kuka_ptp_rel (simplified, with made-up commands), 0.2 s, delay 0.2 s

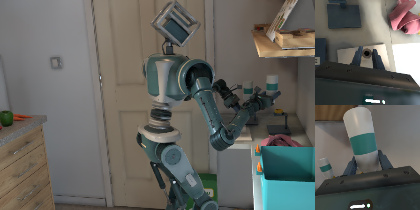R joints -7 41 -13 126 -58 -21 92, 494 -244 259, 95 18 25, 19 -98 0, 55. L joints 49 18 -69 111 -142 72 25, 422 -85 117, 36 -52 -77, -82 -57 0, 28. Torso joints 415. Base. Camera -775 -1600 675, 40 89 -24, 90 -42 -6

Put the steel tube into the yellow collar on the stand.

R: GRIP(51.8)
L: PTP_REL {A1 3.89, A2 -3.23, A3 2.09, A4 -5.54, A5 2.45, A6 1.28, A7 -0.82}
L: GRIP(23.7)
